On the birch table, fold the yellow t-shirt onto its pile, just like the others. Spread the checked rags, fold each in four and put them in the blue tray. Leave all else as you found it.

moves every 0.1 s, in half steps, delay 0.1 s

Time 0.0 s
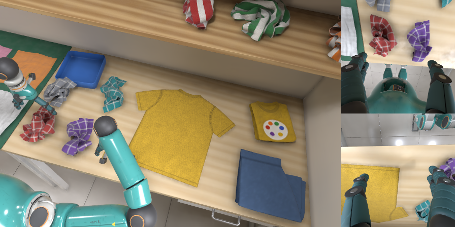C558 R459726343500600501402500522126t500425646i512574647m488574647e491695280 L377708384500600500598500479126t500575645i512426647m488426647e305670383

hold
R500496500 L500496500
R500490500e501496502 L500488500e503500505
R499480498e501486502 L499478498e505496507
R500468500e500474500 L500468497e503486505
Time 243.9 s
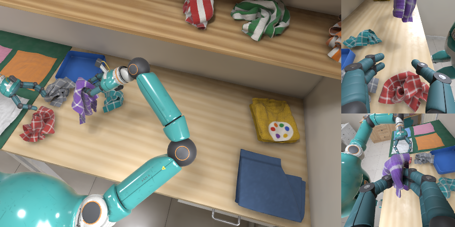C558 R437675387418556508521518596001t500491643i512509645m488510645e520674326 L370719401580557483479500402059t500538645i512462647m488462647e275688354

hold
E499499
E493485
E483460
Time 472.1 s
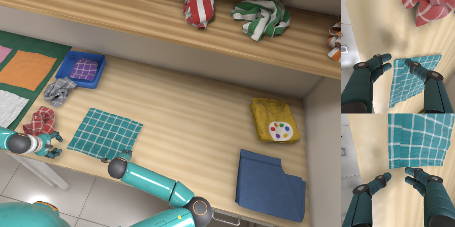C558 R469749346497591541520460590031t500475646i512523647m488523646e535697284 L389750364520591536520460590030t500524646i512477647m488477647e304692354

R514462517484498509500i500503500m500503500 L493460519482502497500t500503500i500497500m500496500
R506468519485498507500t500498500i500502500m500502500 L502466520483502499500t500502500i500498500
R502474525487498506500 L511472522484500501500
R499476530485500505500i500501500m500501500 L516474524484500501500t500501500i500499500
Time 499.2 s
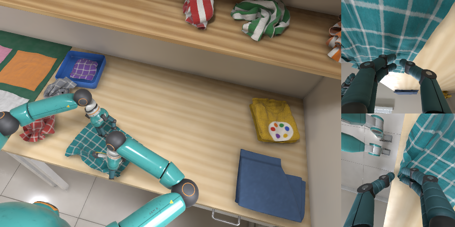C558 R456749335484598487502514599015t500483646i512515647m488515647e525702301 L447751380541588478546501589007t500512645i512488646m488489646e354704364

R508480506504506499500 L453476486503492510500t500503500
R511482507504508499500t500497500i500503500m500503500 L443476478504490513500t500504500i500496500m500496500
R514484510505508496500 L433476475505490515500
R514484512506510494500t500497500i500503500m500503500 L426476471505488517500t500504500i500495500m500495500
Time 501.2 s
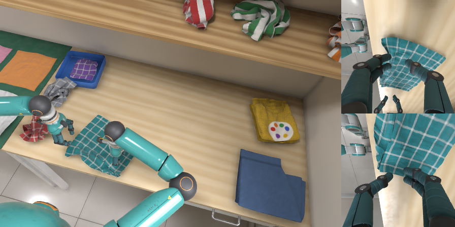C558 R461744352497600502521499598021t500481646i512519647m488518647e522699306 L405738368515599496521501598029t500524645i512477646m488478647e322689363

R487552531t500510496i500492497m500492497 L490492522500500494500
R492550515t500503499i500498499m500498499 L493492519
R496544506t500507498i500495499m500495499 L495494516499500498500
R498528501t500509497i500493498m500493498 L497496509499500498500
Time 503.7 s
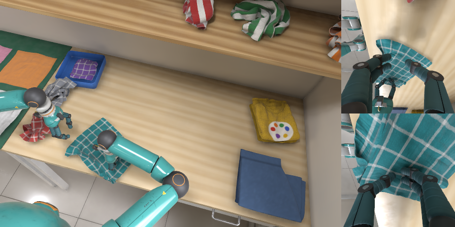C558 R455759349501600503521497598010t500486645i512514646m488514646e518708308 L403735373520598495522500598029t500524645i512477646m488478647e318689361

R493502473
R493504473
R495504478t500497501
hold
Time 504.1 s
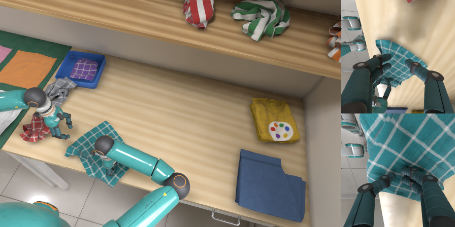C558 R454759343501600503521497598011t500486645i512514646m488515646e519708307 L403735373520598495522500598029t500524645i512477646m488478647e318689361

hold
Rt500496502
hold
hold
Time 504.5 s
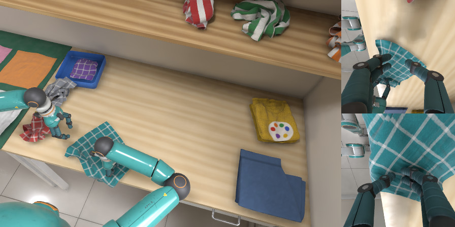C558 R454759343501600503521497598012t500485645i512514646m488515646e519708307 L403735373520598495522500598029t500524645i512477646m488478647e318689361

Rt500496502 E497510
E492535
E485563
E481580
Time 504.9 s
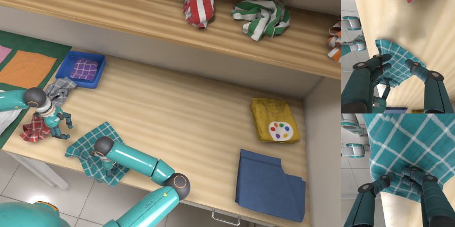C558 R454759343501600503521497598012t500485646i512514646m488515646e519708307 L403735373520598495522500598029t500524645i512477646m488478647e318689361

Rt500495501 E482574
E488549
hold
hold
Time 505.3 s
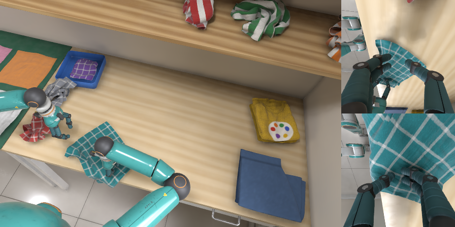C558 R454759343501600503521497598013t500484645i512514646m488515646e519708307 L403735373520598495522500598029t500524645i512477646m488478647e318689361

hold
hold
hold
Rt500497501
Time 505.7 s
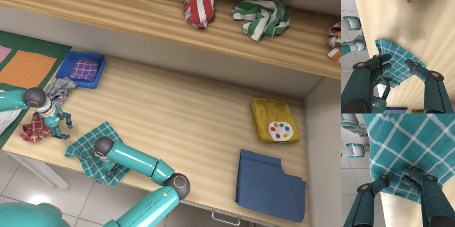C558 R454759343501600503521497598013t500484645i512514646m488515646e519708307 L403735373520598495522500598029t500524645i512477646m488478647e318689361

hold
hold
hold
Rt500498501 L509500501501508502500t500499500i500501500m500501500
Rt500498502 L517502504502516506500t500497499i500502499m500502499
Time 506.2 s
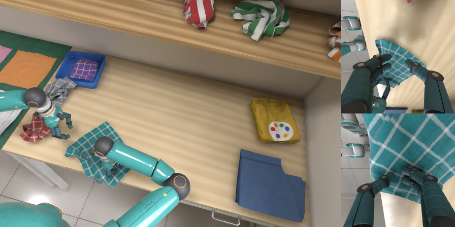C558 R454759343501600503521497598013t500484645i512514646m488515646e519708307 L403735373520598495522500598029t500524645i512477646m488478647e319689362

L524504505503522507500t500498500i500502500m500502500
L526504504503526507500t500496499i500503499m500503499
L528506505504530509500t500499501i500502501m500502501
L528510505506532508500t500496499i500503499m500503499
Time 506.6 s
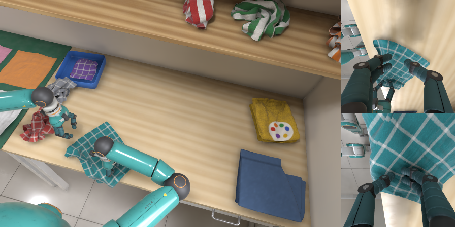C558 R454759343501600503521497598012t500485646i512514646m488515646e519708307 L408736374514599495539500592023t500520645i512480646m488480646e328689364

L530514505506532508500t500499501i500501501m500502501
L531514506504530509500t500496499i500503499m500503499
Rt500497500 L533518506504530509500t500491497i500507498m500507498
L530520505505528507500t500499500i500500501m500501500
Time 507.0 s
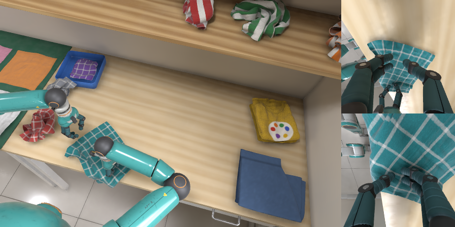C558 R454759343501600503521497598012t500485646i512514646m488515646e519708307 L414739375506600496559500580018t500517645i512482646m488483646e339690366

Rt500498500 L527524502505524507500t500498500i500502500m500502500
L525524502502520506500t500503502i500500501m500499501
L524526501502516506500t500499500i500502500m500501500
L522526500503512503500t500501501i500501501m500500501
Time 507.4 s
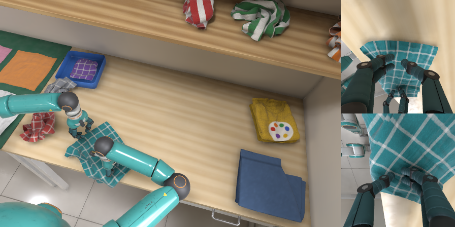C558 R454759343501600503521497598013t500484645i512514646m488515646e519708307 L419743376501600498571501570013t500515644i512485646m488485646e345691366

Rt500498501 L517528499503508501500t500498500i500501500m500501500
L514530498t500500501m500501501
L513530499
L510530498500500500500
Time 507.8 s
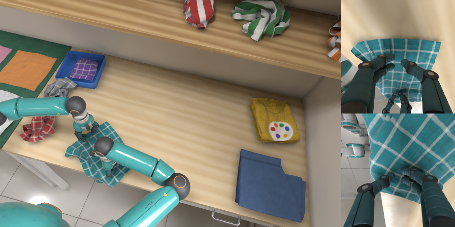C558 R454759343501600503521497598013t500484645i512514646m488515646e519708307 L424750376499600499576502565012t500515645i512486646m488486647e350695366

L508530499
L506530499
L504526498
L504522498
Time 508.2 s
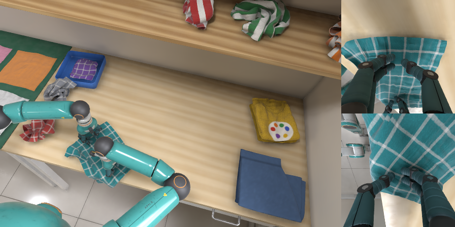C558 R454759343501600503521497598013t500484645i512514646m488515646e519708307 L425757375499600499576502565012t500515646i512486646m488486647e352698365

hold
Rt500499501 L500504500
L500500500
hold
hold
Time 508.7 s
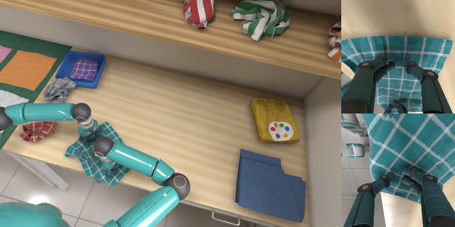C558 R454759343501600502521497598012t500485645i512514646m488515646e519708307 L426759375499600499576502565012t500515646i512486646m488486647e352699365

Rt500498501 L500502500
R500504500 L500504500
L500506500
hold
L500504500
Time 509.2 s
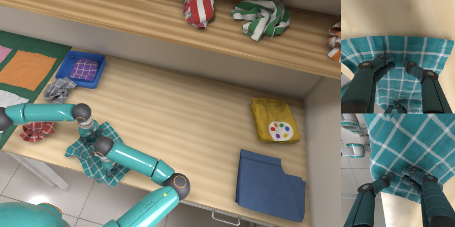C558 R454759343501600503521497598012t500485646i512514646m488515646e519708307 L426759375499600499576502565012t500515646i512486646m488486647e352699365

R501502502 L498504501
R499504503500496500500 L491504495500494500500
R500504504500494500500 L485506491500488500500t500501500
R500504504500492500500 L480504489500484500500
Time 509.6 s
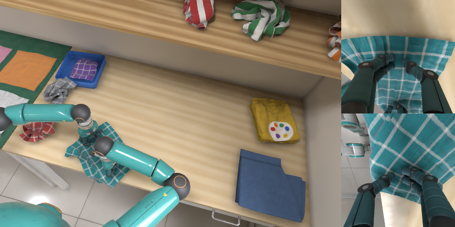C558 R454759343501600502519497598013t500484646i512514646m488515646e519708307 L424760374499600499573501568012t500515645i512486646m488486647e350700365

R501504506500492500500 L479504487498484501500
R501504506500492500500 L481504486499484503500m500499500
R501504506500492500500 L483504486499482503500
R501504506500490500500t500501500 L482504484498482501500
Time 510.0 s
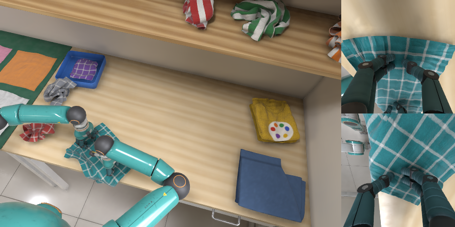C558 R454759344501600502513498599014t500483646i512514646m488515646e519708307 L420760371499600499564501577013t500516645i512486646m488486647e346700365

R499504507502490499500 L482504484498484501500
R499502507503492501500 L482504484500484500500
R501504506501492502500t500501500 L485504485500484500500
R501504506500492500500t500501500 L484504483498484501500
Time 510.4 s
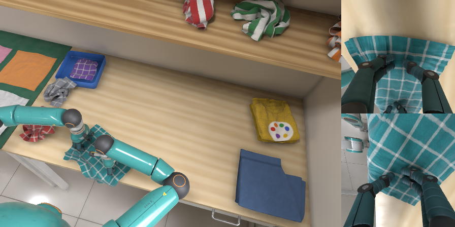C558 R454759345500600503507497600013t500484646i512514646m488515646e519708308 L417760368500600499554501584013t500516645i512486646m488486647e342700365

R501502506500492500500 L486504482499484503500
R501502506502490499500 L486504482499484503500t500499500
R501502506502490499500 L486504482498484501500
R500504504500492500500 L487504479498482501500
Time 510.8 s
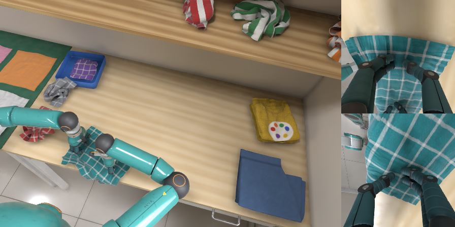C558 R454759346500600503500497600013t500485646i512514646m488515646e518708308 L414760365499600499544501590012t500515645i512486646m488486647e340701365

R500504504500492500500 L489504479500482500500
R501504506500492500500t500501499 L490504481500484500500
R501502506500492500500 L490504481498484501500
R501502506500490500500 L490504481498484501500
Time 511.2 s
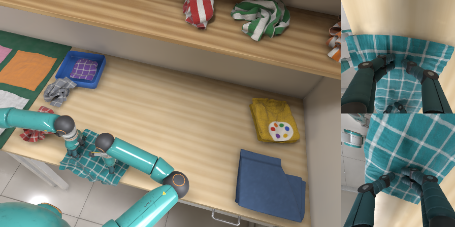C558 R454759347500600502494498600012t500485645i512514646m488515646e518708308 L412760360500600499533501595012t500515645i512486646m488486647e337701365

R500502504502490499500 L491504478498484501500
R500502504502492499500 L492504477498484501500
R500504504500492500500m500500501 L493502479498484501500
hold
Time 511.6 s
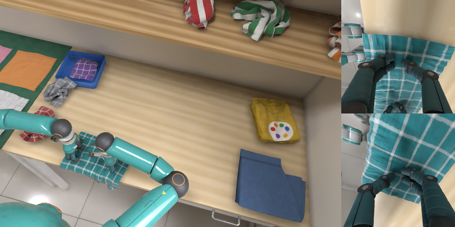C558 R454759348500600503487497599011t500486645i512514646m488514646e518708309 L410760356500600499521501598012t500515645i512486646m488486647e336702364

Rt500499501 L498504496t500500501
Rm500501500
hold
Rt500499501 L499504498t500501500
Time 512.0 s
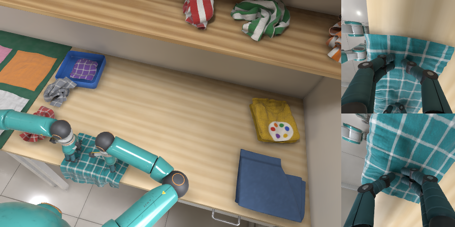C558 R454759348500600503487497599011t500486645i512514646m488514646e518707309 L410760356500600499520501598012t500515646i512486646m488486647e336702364

R501504506 L501504502
R503504512t500498501 L502504510t500501500
R505504517 L503502518
R504504520 L505502522
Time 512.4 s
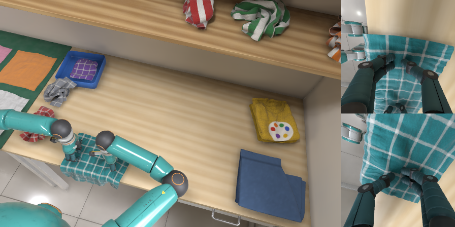C558 R454759349500600502487498599012t500485646i512514646m488514646e517707309 L410760357500600498520502598011t500514645i512486646m488485647e336702364

R505504522 L505504522t500502501
R506504524 L506504524t500503501
R506504525 L505502526m500501500
R507504527 L505504526
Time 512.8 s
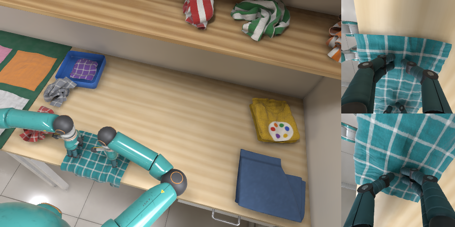C558 R455759354500600502487498599013t500484646i512514646m488514646e516707311 L412760362500600498520502598012t500515645i512486646m488485647e337702365

R508504529t500501500 L505504528t500503501
R506504530 L505504528
R506502530 L506504530
R506504530 L504504531m500501499
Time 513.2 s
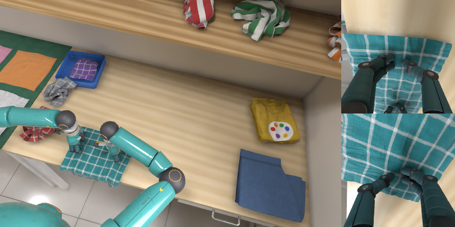C558 R457759360500600502487498599013t500484646i512514646m488514646e514707312 L413760368500600498520502598012t500515645i512486646m488486647e338701365

R509504531 L504504531t500504501
R509504531 L506504530
R506504530 L506504530m500499500
R506504530t500501500 L507504532
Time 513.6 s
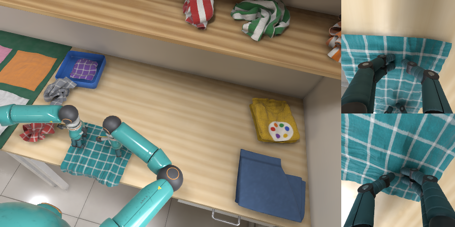C558 R458759366500600502487498599012t500484646i512514646m488514646e512707314 L414760374500600498520502598012t500515645i512486646m488487646e340701365

R506504530 L507504532t500504502m500499501
R506504530 L506504530
R506504530 L505504528
R508504529 L505504528
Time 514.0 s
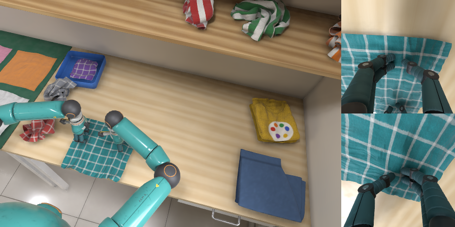C558 R460759373500600502487498599012t500485646i512514646m488514646e510706317 L415760380500600498520502598013t500516645i512486646m488486647e342701365

R507504527 L505506526
R506504525 L505506526
R506504524 L504504524
R506504524 L504504524
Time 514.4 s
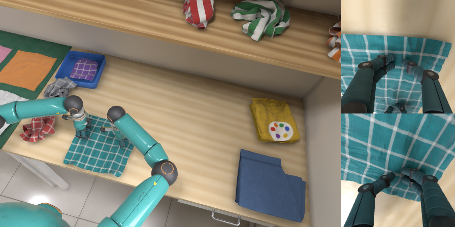C558 R461759378500600502487498599012t500485646i512514646m488514646e508706319 L416760386500600498520502598013t500515646i512486646m488486647e345700365

R505504522t500499499 L503506523
R504504520 L504504520
R502504514t500499500 L502504514
hold
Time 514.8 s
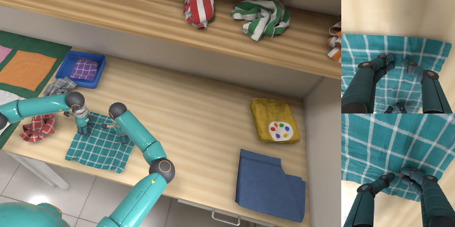C558 R462759382500600502487498599012t500484645i512514646m488514646e506706320 L417760390500600498520502598013t500516646i512486646m488486647e347700365

Rt500501500i500498500m500499500 Lt500503501
Rt500505499i500496499m500496499
Rt500505498i500495498
R503498501 L500500500
R503492501t500501500i500499500 L500494500t500504501i500499500m500499499
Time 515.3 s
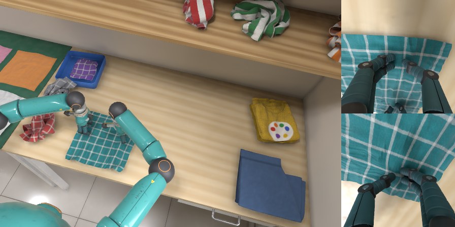C558 R462759382500600502487498599005t500488644i512510645m488511646e506706320 L417760390500600499520501598013t500516646i512486646m488486647e347700365

R501484502m500499500 L500486500m500499500
R500478500t500498501i500503501m500502501 L500478500t500501500
R500474500t500494501i500506501m500506501 L500474500i500498500m500498500
R500472500t500496501i500504501m500504501 L500472500t500499499m500499500
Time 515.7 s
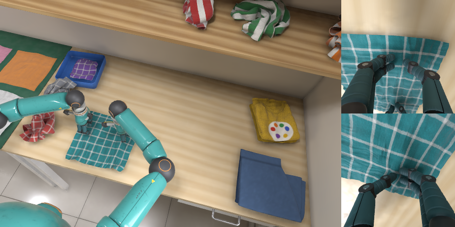C558 R462755382500600503487498599006t500488644i512511646m488511646e506704320 L417756390500600498520502598017t500519646i512485646m488485647e347698365

R498470496501504502500t500493501i500507501m500507501 L499468498t500502499i500496500m500496500
R499468494501512502500t500498500i500502500m500502500 L498468494499500498500t500500499i500499500m500499500
R500468489499518503500t500493500i500508500m500507500 L494468492t500505500i500494501m500494500
R499470487500522504500t500497500i500503500m500502500 L493468490498500496500t500501500i500499500m500499500
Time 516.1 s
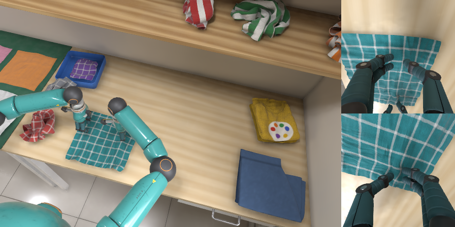C558 R462748381499600503493497600018t500482645i512517647m488517647e507701320 L417749389500600498520502598020t500519645i512482646m488482647e345695366

R498472486500526504500t500492500i500508500m500508500 L493470488t500507500i500493500m500493500
R497476484498528505500t500497500i500502500m500503500 L492472486498500496500t500502500i500498500m500498500
R498478486498528505500t500493500i500507500m500508500 L492476486498502496500t500507500i500493500m500493500
R501484487499524503500m500505500 L493482488498502496500
